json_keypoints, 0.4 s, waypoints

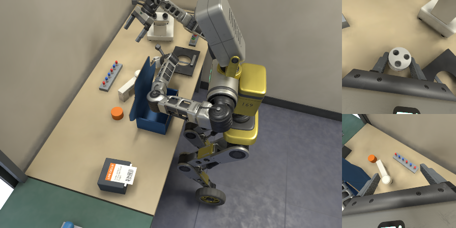R 530 -212 267, 50 50 -71, 71 -71 0, 110. L 419 -277 40, 50 -57 -65, -75 -66 0, 55. Base. Camera 145 850 1112, 9 -58 -81, -98 -20 3
{"right": {"points": [470.2, -271.9, 351.3, 484.3, -165.7, 266.8, 576.2, -257.6, 266.6]}, "left": {"points": [359.0, -208.7, 118.2, 391.1, -301.5, 39.6, 447.3, -251.7, 39.6]}, "base": [0.0, 0.0, 0.000]}

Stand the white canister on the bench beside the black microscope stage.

{"right": {"points": [468.6, -271.3, 351.2, 483.3, -165.0, 266.9, 575.2, -257.0, 267.1]}, "left": {"points": [360.9, -206.4, 95.9, 395.6, -296.9, 17.1, 447.2, -250.8, 17.3]}, "base": [0.4, -0.1, 0.000]}
